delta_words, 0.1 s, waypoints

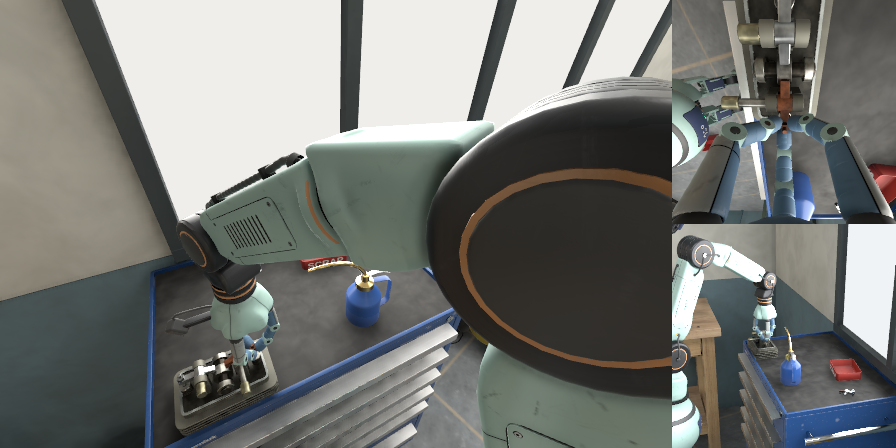R -146 472 289, 0 100 0, 6 0 100, 6, tips 0 -11 146, 10 7 146, -8 5 146. Base. Camera 566, 0 58 81, 100 0 0

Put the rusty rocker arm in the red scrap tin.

R up 1 close 6t500507496i491493495m508496496 B500500500
